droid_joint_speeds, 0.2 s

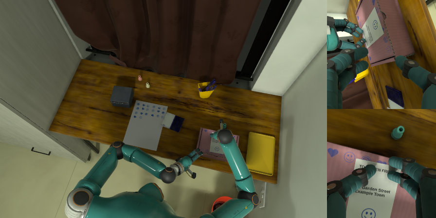R joints 48 52 -20 101 51 -95 108, 552 -303 924, 38 0 -92, 28 -95 11, 17, tips 0 -17 144, 12 19 146, -12 16 145. L joints 73 10 -68 114 14 -87 67, 392 -197 969, 65 -49 -58, -46 34 -82, 40, tips 0 29 145, 12 -28 146, -12 -28 147. Torso joints 474. Base. Camera 44 -156 2242, 41 13 -90, 23 -97 -4

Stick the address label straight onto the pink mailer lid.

[0.05, 0.03, 0.04, 0.04, 0.05, -0.09, 0.01, 0.76, 0.000, -0.022, 0.003, 0.000, 0.010, -0.001, 0.000, 0.017, 0.003, 0.00, 0.00, 0.00, 0.01, 0.00, -0.01, 0.00, 0.68, 0.000, 0.000, 0.000, 0.000, 0.000, 0.000, 0.000, 0.000, 0.000, 0.000, 0.000, 0.000, 0.00]
